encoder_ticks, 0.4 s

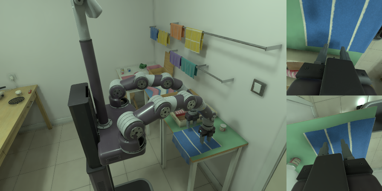R joints -12 74 12 52 0 42 101, 576 -78 52, 1 0 -100, -100 -1 -1, 43. L joints -10 75 10 55 0 41 -80, 571 97 48, 0 0 -100, -100 0 0, 43. Torso joints 789. Base. Camera -22 -773 927, 22 84 -50, 96 -29 -6
1909,2889,2182,2638,2048,2521,3203,43,1932,2896,2157,2677,2051,2509,1140,43,789,0,0,2048

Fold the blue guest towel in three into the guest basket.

1910,2896,2182,2635,2049,2523,3210,43,1929,2903,2158,2674,2051,2507,1144,43,789,0,0,2048
